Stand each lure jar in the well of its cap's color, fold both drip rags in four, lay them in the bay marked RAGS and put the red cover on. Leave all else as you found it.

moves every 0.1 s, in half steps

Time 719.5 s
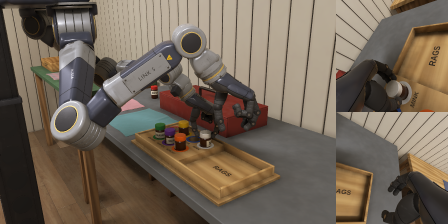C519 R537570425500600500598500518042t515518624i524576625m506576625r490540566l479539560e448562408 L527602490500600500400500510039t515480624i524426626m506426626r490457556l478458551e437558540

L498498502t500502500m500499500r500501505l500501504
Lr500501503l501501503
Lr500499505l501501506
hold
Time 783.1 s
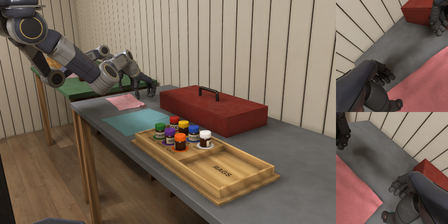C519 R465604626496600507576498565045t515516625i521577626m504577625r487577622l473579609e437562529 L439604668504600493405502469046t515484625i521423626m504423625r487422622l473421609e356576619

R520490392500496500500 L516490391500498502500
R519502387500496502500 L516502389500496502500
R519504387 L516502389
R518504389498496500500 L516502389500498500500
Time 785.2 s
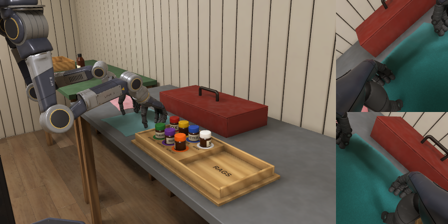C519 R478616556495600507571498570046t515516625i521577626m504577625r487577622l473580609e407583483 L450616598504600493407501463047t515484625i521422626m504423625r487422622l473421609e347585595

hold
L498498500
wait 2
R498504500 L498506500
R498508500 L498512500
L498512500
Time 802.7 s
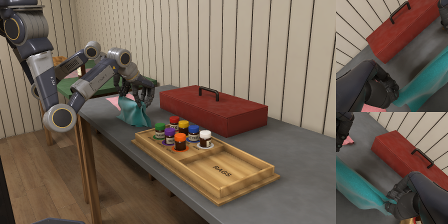C519 R470595554494600506572500570000t515536624i522549625m504550625r487547622l472549610e410583483 L446595596503600493407500463000t515464624i521452625m505453626r487453622l472451609e353584596

R545552528 L548550534
R547548530 L548548534
R549546530 L550548535
R549544530e546480505 L550546535
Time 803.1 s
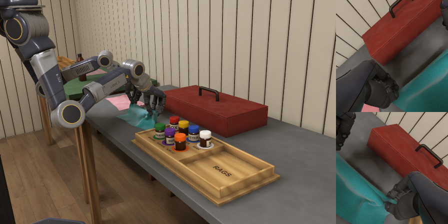C519 R481607561494600506572500570000t515536624i522549625m504550625r487547622l472549610e417581484 L457606603503600493407500463000t515464624i521452625m505453626r487453622l472451609e358582598

R549542530 L548544534
R540534526 L539536528
R527522518 L527524520m500505497
R513508509t502511496i499495498m500500499r500505500l499505500 L512510511t502489496i500504498m499499498r500495500l499495501
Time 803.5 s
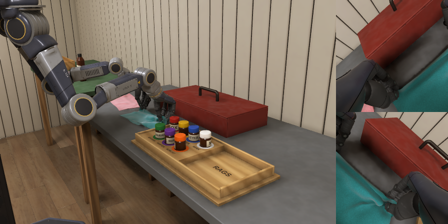C519 R490615567494600506572500570000t515536624i522550625m504550625r487547622l472549610e425577486 L467615609503600493407500463000t515464624i521452625m505453626r487453622l472451609e363579601

Rt501500499i499508500m500510500r500512500l498513501 Lt501500499i500490502m499488500r500488500l499488501
Rt500491500i500515501m500516500r499521502l499518501 Lt500509500i500483501m500483500r500481500l500482500
Rt500489500i499516500m500515500r500515500l501516499 L498498500t500512501i499484501r500485500
Ri499513500m500510500r501510499l502510499 Lt500510501i500486500m500489500r500490500l501493499
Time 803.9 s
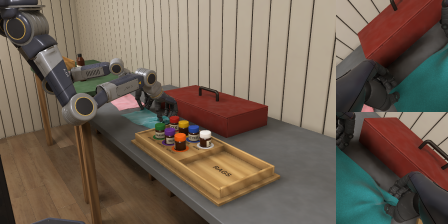C519 R490615567495600506572499570018t515530624i522562626m504563625r486565623l471565610e425577486 L467615610504600493407501462017t515470624i521438626m504438625r487436622l472435610e363579601

Rt500496500i499505499 Li500495499l501495499
Rm500501500 Lm500497500
hold
hold
hold
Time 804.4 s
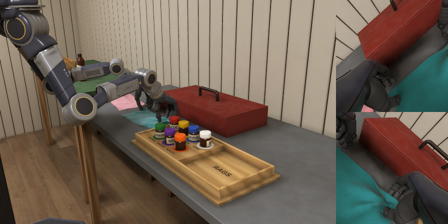C519 R490615567495600506572499570026t515526624i521567625m504567625r488568622l473570609e425577486 L467615610504600493407501463027t515474624i521433625m504433625r487432622l473430609e363579601

hold
R496486501t500491500i500509500m500509500r500509500l500509500 L496482501t500508500i500491500m500492500r500491500l500492500
R493470503500498500500t500486500i500514500m500514500r500514500l500511500 L493464505t500513500i500486500m500486500r501489500l500489500
R484456509500490500500r500511500l500510500 L484452519500506500500r501489500
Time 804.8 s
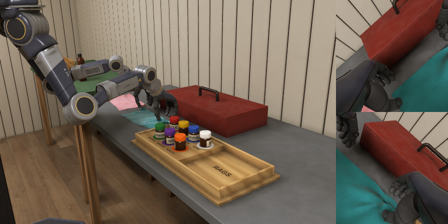C519 R490611567494600506571499571046t515517624i521577625m504577625r488578622l473579610e425577486 L466610610504600493407501463045t515483624i521423625m504423626r487424622l473421609e364579601

R473450515500482500500r500506500l500507499 L475450534500516500500r500493499l500495500
R474464515500476500500r500502500 L475466532500526500500t500503500l500497500
R483484511500470500500l500502500 L481486523500532500500r500498500l500497500
R489494506500468500500 L483496523500536500500
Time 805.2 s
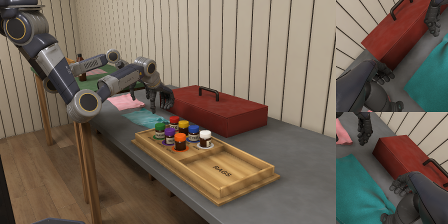C519 R485604570494600505555499584054t515512624i521581625m504581625r488581622l472584609e429574486 L462604617502600493401501483054t515488624i521419625m504419625r487419622l472417609e362579605

R489496504500468500500 L480498527500538500500
R489496506500468500500e524482495 L475498532498538500500
R486496507500468500500 L470500535498536500500
R484496509500468500500 L470500537500536500500
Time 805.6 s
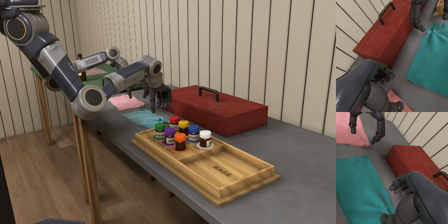C519 R483604572493600503533499595054t515512624i521581625m504581625r488582622l472584609e433571485 L456604624500600492401501512054t515488624i521419625m504419625r488418622l473416609e361577610

R482498511502468500500 L472500537500538500500
R482500511502468500500 L472500537500538500500
R482500511500468500500 L472500537500536500500
R480500510500468500500 L472500537500536500500
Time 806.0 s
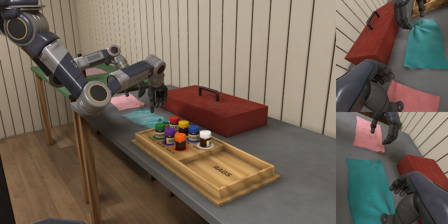C519 R479604574492600502508499600054t515512624i521581625m504581625r488582622l472584609e437568487 L451604632498600492408501539054t515488624i521419625m504419625r488418622l473416609e362574616

R480500510500468500500 L472498535500536500500
R482500509500468500500 L470498535500536500500
R482500509500468500500 L470500537500538500500
R484500509500468500500 L472500535500538500500
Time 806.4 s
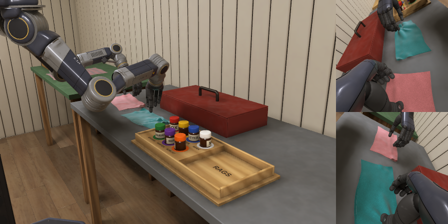C519 R475604576492600500483499599054t515512624i521581625m504581625r488582622l472584609e441566490 L444604640496600493423502564054t515488624i521419625m504419625r488418622l473416609e365569623

R486502507500468500500 L473500533500536500500
R489502506500468500500 L475500532500536500500
R489502506500468500500e522478521 L478502528500536500500
R489504506500468500500e522476523 L482502519500536500500
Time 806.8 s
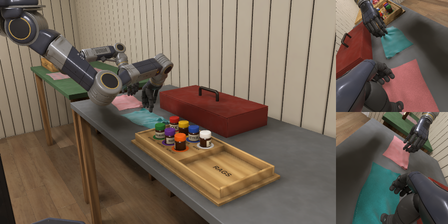C519 R473605578492600498459499591054t515512624i521581625m504581625r488582622l472584609e445562495 L440605647495600494444502583054t515488624i521419625m504419625r488418622l473416609e368562630

R489508504500472500500 L485506515500534500500
R482522507500482500500 L483520521500524500500
R475538511500492500500 L479534524502512500500
R480540508 L482540519
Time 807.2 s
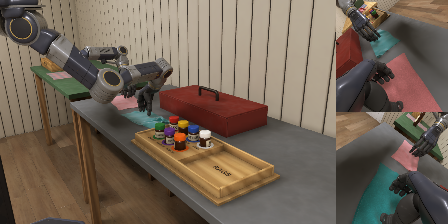C519 R469612580492600497448499586054t515512624i521581625m504581625r488582622l472584609e445561499 L436611652494600495457502590054t515488624i521419625m504419625r488418622l473416609e372555634

R489530504 L490536508
R496516499 L496520501500500500500
hold
L498498498
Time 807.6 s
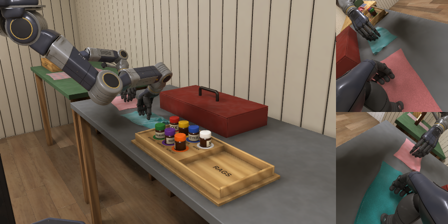C519 R469615580492600497448499586054t515512624i521581625m504581625r488582622l472584609e444563499 L436615653494600495457502590054t515488624i521419625m504419625r488418622l472416609e373554634

L496498497
R498498500
R498498500500498500500
R500500500500492500500 L496502497
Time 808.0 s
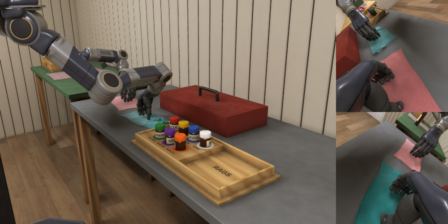C519 R469615580492600496447499585054t515512624i521581625m504581625r488582622l472584609e444563500 L435615653494600495457501590054t515488624i521419625m504419625r488418622l473416609e372554634

R502502502500490500500 L495506497
R500504502500492500500 L495508497
L496508497
R498502498 L496506497
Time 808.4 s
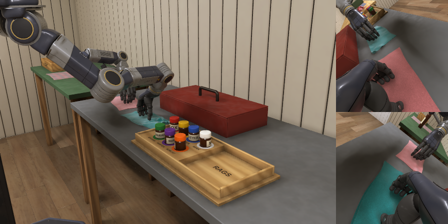C519 R469616581492600496443499582054t515512624i521581625m504581625r488582622l472584609e445561502 L435617653493600495457502590054t515488624i521419625m504419625r488418622l473416609e372554634

L498504498
R498502500 L496506497
R498502500t500505500i500496500m500496500r500496500l500497500 L496506497t499495500i500504500m500504500r500504500l500505500
R498502500t500506500i500495500m500495500r500495500l500496500 L496508497i500505500m500505500r500505500l500506500
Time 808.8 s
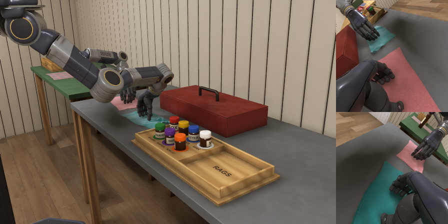C519 R469616581493600496443499582050t515514624i521579625m504579625r488580622l472582609e445561502 L435617653494600496457501590052t516488624i521421625m504420625r488420622l472419609e373554634

Ri500495500m500495500r500495500 Li500505500r500505500l500506500
Rt500504500i500495500m500495500r500495500l500496500 Lt499495500i500505500m500505500r500505500l500506500
Rt500504500i500496500m500495500r500495500l500496500 L495506497i500505500m500504500r500505500l500506500
Ri500496500m500495500r500495500l500496500 Lt499495500i500505500m500504500r500505500l500506500
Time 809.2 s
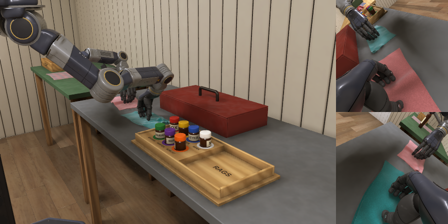C519 R469617581493600496443499582039t515519624i521573625m504573625r488573622l472577609e445562502 L435617653494600496457501590045t515486625i521427625m504425625r488427622l472427609e373554634

Rt500504500i500496500m500495500r500495500l500496500 Lt500495500i500505500m500504500r500506500l500506500
Rt500504500i500496500m500495500r500495500l500496500 Lt500494500i500505500m500504501r500506500l500505500
Rt500504500i500496500m500495500r500495500l500496500 Li500505500m500504501r500506500l500505500
Rt500504500i500496500m500495500r500495500l500495500 Lt500494500i500505500m500504500r500506500l500505500
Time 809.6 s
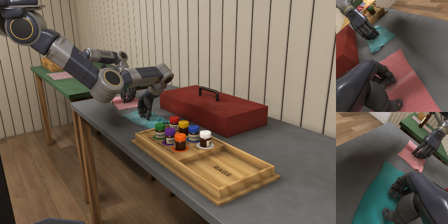C519 R469616581493600496443499582029t515524624i521568625m504567625r488567622l472572609e445562502 L435617653494600496457501590037t515483625i521433625m504429625r488434622l472433609e373554634

Rt500504500i500496500m500495500r500495500l500495500 Lt500494500i500505500m500505500r500506500l500505500
Rt500504500i500496500m500495500r500495500l500495500 Lt500493500i500505500m500505500r500506500l500505500
Rt500504500i500496500m500495500r500495500l500495500 Lt500493499i500505500m500505500r500506500l500505500
Rt500504500i500496500m500495500r500495500l500494500 Lt500492499i500505500m500505500r500506500l500505500
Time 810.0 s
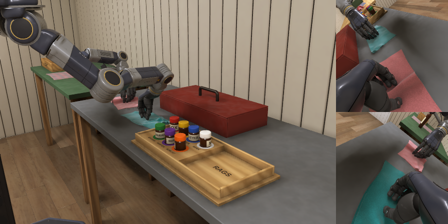C519 R469616581493600496443499582019t515528624i521564625m504561625r488561622l472566609e445562502 L435617653494600496457501590027t515478625i521439625m504435625r488441622l472439609e373554634

Rt500504500i500496500m500495500r500495500l500494500 Lt500492499i500505500m500505500r500506500l500505500
Rt500504500i500496500m500495500r500495500l500494500 Li500505500m500504500r500506500l500505500
Rt500505500i500496500m500495500r500495500l500494500 Lt500495500i500505500m500504500r500506500l501505500
Rt500505500i500496500m500495500r500495500l500494500 Lt500495500i500506500m500504500r500506499l501505500
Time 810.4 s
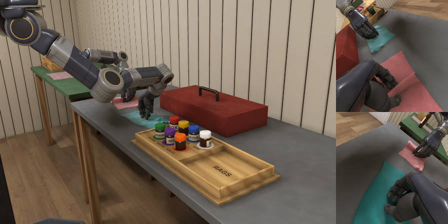C519 R469616581493600496443499582009t515533624i521559625m504555626r488555622l472558610e445562502 L435617653494600496457501590017t515474624i521445626m504440625r488448622l472446609e373554634

Rt500505500i500496500m500495500r500495500l501494500 Lt500494500i500506499m500504500r500506499l500505500
Rt500505500i500496500m500495500r500495500l501494500 Lt500493500i500507499m500504500l500505500
Rt500505500i500495500m500495500r500494500l500494500 Lt500498500i500506499m500504501
R498502500t500505500i500495500m500495500 Li500505499m500504501
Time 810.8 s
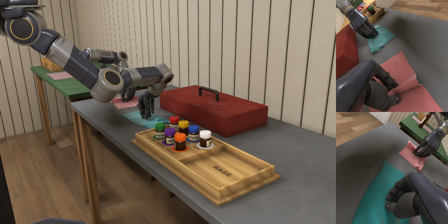C519 R469616581493600496443499582000t515539624i521554625m504549626r488549622l472551610e445562502 L435617653494600496457501590011t515473625i521450626m504445625r488453621l472451609e373554634

R498504500t500505500i500495500 Lm500505500
Rt499505500i500495499 Lm500505500
R498502498t499506499i500494498 Lm500505500
Rt500507499 Lm500505500
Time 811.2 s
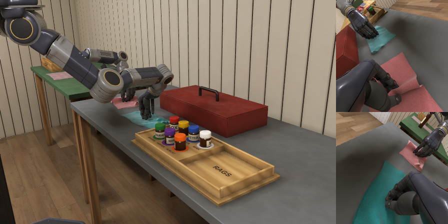C519 R469617581493600496443499582000t515540625i521551625m504547626r488547622l472550610e445562502 L435617653494600496457501590008t515474625i521452625m504450626r488453621l472451609e373554634

R498504500t501509497m500498499 Lt500490498i499503499m500501499
Rt501515494i499492497m500496497 Lt500484496i499506497m500501498
R500504498t502520492i499489496m500495497 Lt501478494i499509496m500502498
R500504498t502519492 L496508497t501480494i499509496m500503498
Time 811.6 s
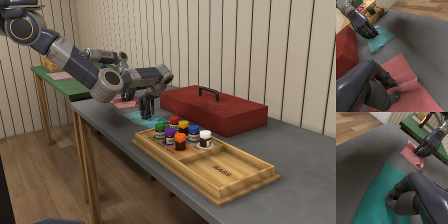C519 R469617581493600496443499582000t515543625i522551626m504546625r488547622l472550610e445562502 L435617653494600496457501590001t516467624i521452625m504451624r488453621l472451609e373554634

R498504498
Rt502517493
hold
R500506498 L496506497
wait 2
R500492498
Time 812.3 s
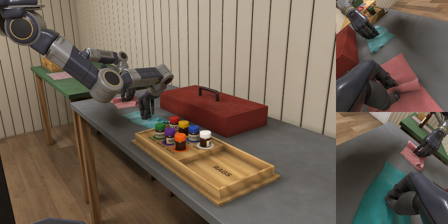C519 R469617581493600496443499582000t515544624i522551626m504545624r488547622l472550610e445562502 L435617653494600496457501590001t516467624i521452625m504451624r488453621l472451609e373553634

R500484498
R498478500l501499500
R498478500m501497498l501500500
R498484500t501504497i499499499m500506500r499508501l498507501
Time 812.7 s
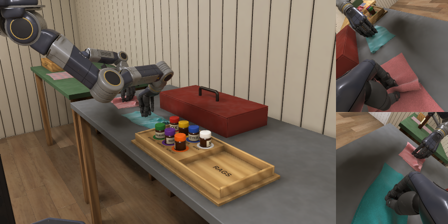C519 R469613580493600496443499582000t515544624i522551626m504546625r488547622l473549610e445561501 L435617653494600496457501590001t516467624i521452625m504451624r488453621l472451609e373554634

Rt500484501i501516501m499521502r499522502l497523502
Rt500474501i501527500m498534501r500530500l499531500
Rt500471502i500527500m500526501r500529500
Rt500479500i498517499m501513499r501516498
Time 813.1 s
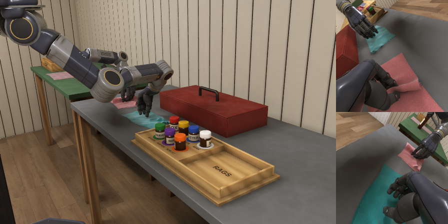C519 R469613581493600496443499582037t515523625i523574627m502575626r487575623l471578611e445561501 L435617653494600496457501590001t516467624i521452625m504451624r488453621l472451609e373554634

Rt500489499i498508499m502507499r500507499l502507499
hold
hold
Rr500501500
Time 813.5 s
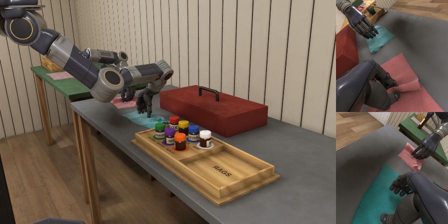C519 R469613581493600496443499582055t515512624i521582626m504582625r487582622l472585610e446561501 L435617653494600496457501590001t516467624i521452625m504451624r488453621l472451609e373554634

R498500498
R495504497
R491508494
R491512494
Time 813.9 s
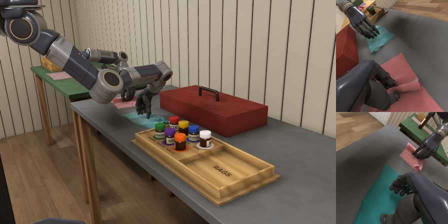C519 R468614580493600496443499582056t515512624i521582626m504582625r487583622l473585610e445562501 L435617653494600496457501590001t516467624i521452625m504451624r488453621l472451609e373554634

R495514497
R498510500
hold
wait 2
R498502498
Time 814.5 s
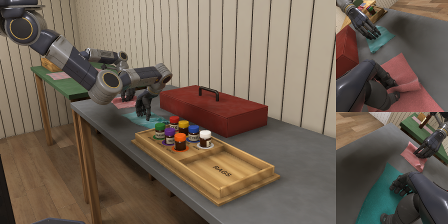C519 R467616580493600496443499582056t515512624i521582626m504582625r487583622l473585610e444563501 L435617653494600496457501590001t516467624i521452625m504451624r488453621l472451609e373554634

R498506498
R498506500
hold
hold
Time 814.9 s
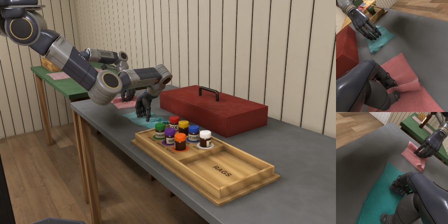C519 R467617580493600496443499582056t515512624i521582626m504582625r487583622l473585610e444563501 L435617653494600496457501590001t516467624i521452625m504451624r488453621l472451609e373554634

R498500500
R498502500t500505500i500495500m500495500r500495500l500497500
hold
R498502498t500505500i500495500r500495500l500497500
Rt500504500i500495500m500495500r500495500l500497500
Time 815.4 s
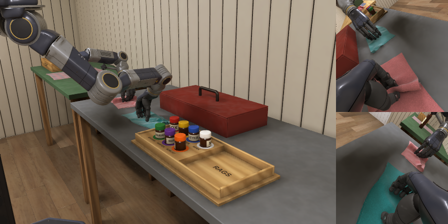C519 R467617580493600496443499582047t515516624i521578626m504578625r487578622l473582610e444563501 L435617653494600496457501590001t516467624i521452625m504451624r488453621l472451609e373554634

R500504498t500504500i500495500r500495500
Rt500504500i500494500m500495500r500494500l500497500
Rt500504500i500494500m500495500r500494500l500497500
Rt500504500i500494500r500494500
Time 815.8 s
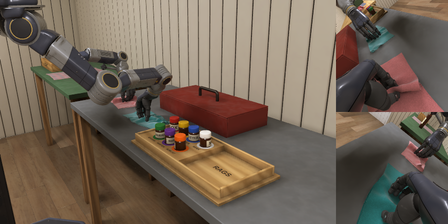C519 R467617580493600496443499582039t515518624i521571626m504573625r487572622l473578610e444563501 L435617653494600496457501590001t516467624i521452625m504451624r488453621l472451609e373553634

R498504500t500505500i500494500m500496500r500494500l500497500
Ri500494500m499496501r500494500l500497500
Rt499505500i500494500m499496501r500494500l500497500
Rt499505500i500494500m500496501r500494500l500497500
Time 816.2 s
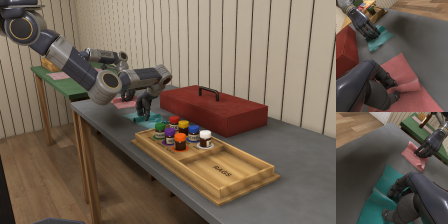C519 R467617580493600496443499582030t515522625i521564626m504569625r487564622l472575610e444563501 L435617653494600496457501590000t516467624i521452625m504451624r488453621l472451609e373553634

R498504498t500506500i500494500m500495500r500494500l500496500
Rt500506500i500494500m500495500r500494500l500496500
Rt500506500i500493500m500495500r500494500l500496500
Rt500506500i500493500m500495500r500494499l500495500
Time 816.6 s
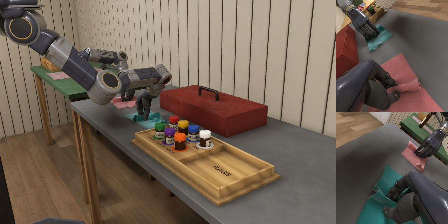C519 R467617580493600496443499582018t515527625i521557626m504564625r487557622l472570610e444563501 L435617653494600496457501590000t516467624i521452625m504451624r488453621l472451609e373553634

Rt500506499i500493499m500495500r500494499l500495500
Rt500507499i500492498m500495500r500494500l500494500
Rt500507499m500495500r500495500l500494500
Rm500495500r500495500l501494500
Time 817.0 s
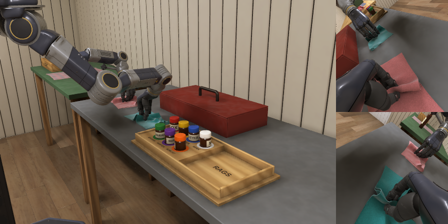C519 R467617580493600496443499582006t515532625i521549625m504558625r487550622l472563610e444563501 L435617653494600496457501590000t516467624i521452625m504451624r488453621l472451609e373553634

Rt500506500m500495500l501493499
R498506498t500501500m500495500l501493499
Rm500495500l500494500
Rm500495500l500495500
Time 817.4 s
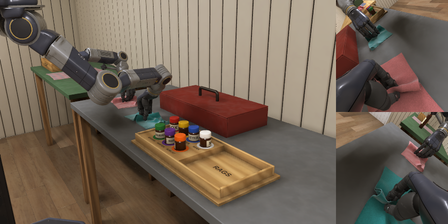C519 R467617580493600496443499582004t515533625i521549625m504553625r487547622l472555609e444563501 L435617653494600496457501590000t516467624i521452625m504451624r488453621l472451609e373553634

R500504498i500501500m500495500l500495500
Rt500510498i500498499m500499499l500495500
Rt501517495i499494498m500498498
R498506498t501522493i499491497m501497498
